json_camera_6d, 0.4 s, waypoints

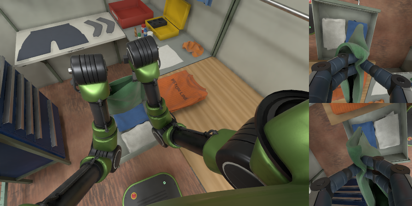R -86 -122 615, -15 38 91, 27 90 -33, 0, tips 0 -7 142, 12 9 144, -12 8 144. L -210 -68 579, -4 34 94, -51 -82 27, 0, tips 0 8 142, 12 -9 144, -12 -9 145. Base. Head -20 56. Camera 1602, 0 -56 -83
{"right": {"position": [-0.086, -0.122, 0.615], "rotation": [0.951, -0.198, 0.236, 0.271, 0.903, -0.334], "gripper": 0.000, "thumb": [0.000, -0.007, 0.142], "index": [0.012, 0.009, 0.144], "middle": [-0.012, 0.008, 0.144]}, "left": {"position": [-0.210, -0.068, 0.579], "rotation": [-0.862, 0.462, -0.208, -0.505, -0.818, 0.274], "gripper": 0.000, "thumb": [0.000, 0.008, 0.142], "index": [0.012, -0.009, 0.144], "middle": [-0.012, -0.009, 0.145]}, "base": [0.000, 0.000, 0.000], "head": [-0.349, 0.978]}

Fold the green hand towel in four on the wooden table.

{"right": {"position": [-0.085, -0.122, 0.615], "rotation": [0.951, -0.197, 0.239, 0.271, 0.903, -0.334], "gripper": 0.000, "thumb": [0.000, 0.004, 0.137], "index": [0.012, 0.000, 0.141], "middle": [-0.012, -0.001, 0.140]}, "left": {"position": [-0.208, -0.069, 0.580], "rotation": [-0.862, 0.462, -0.211, -0.506, -0.818, 0.274], "gripper": 0.000, "thumb": [0.000, -0.004, 0.137], "index": [0.012, 0.001, 0.141], "middle": [-0.012, 0.001, 0.140]}, "base": [0.000, 0.000, 0.000], "head": [-0.348, 0.977]}
